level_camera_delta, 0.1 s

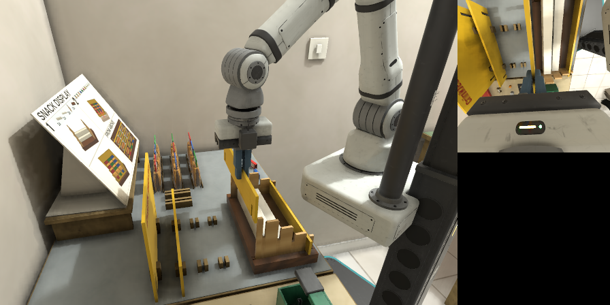R 29 321 539, 0 100 0, 97 0 24, 5. Base. Camera 537, 0 45 89, 100 0 0

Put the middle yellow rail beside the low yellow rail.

R552493517500501500495 B500500500
